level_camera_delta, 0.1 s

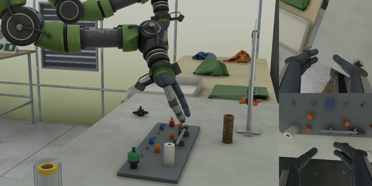R 113 278 960, 42 89 -16, 18 10 98, 41, tips 0 -30 145, 12 29 146, -12 29 146. L 98 162 1480, 11 97 23, 5 23 -97, 38, tips 0 28 145, 12 -27 147, -12 -27 147. Base. Camera 380, 0 22 97, 100 -1 0

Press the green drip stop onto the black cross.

R453501445511502508500t500500500i500500500m500500500 L489491499495476502501t500500501i500500500m500500500 B500500500
